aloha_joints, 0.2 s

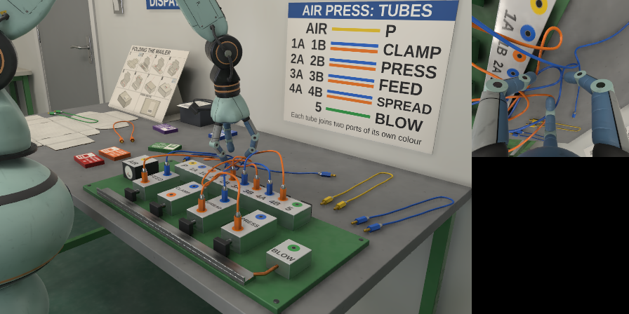R joints 30 32 112 14 24 -30, 418 -242 73, 13 -3 -99, 97 -21 13, 52, tips 0 -34 146, 29 17 146, -29 17 147. Torso joints 292. Base. Camera -382 -778 406, 78 52 -34, 55 -83 0
[0.526, 0.558, 1.947, 0.243, 0.418, -0.527, 0.37, 0.000, -0.034, 0.146, 0.029, 0.017, 0.146, -0.029, 0.017, 0.147, 0.292, 0.000, 0.000, 0.000]

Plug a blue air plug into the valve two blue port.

[0.529, 0.493, 1.940, 0.213, 0.487, -0.497, 0.37, 0.000, -0.033, 0.146, 0.029, 0.017, 0.146, -0.029, 0.021, 0.147, 0.292, 0.000, 0.000, 0.000]
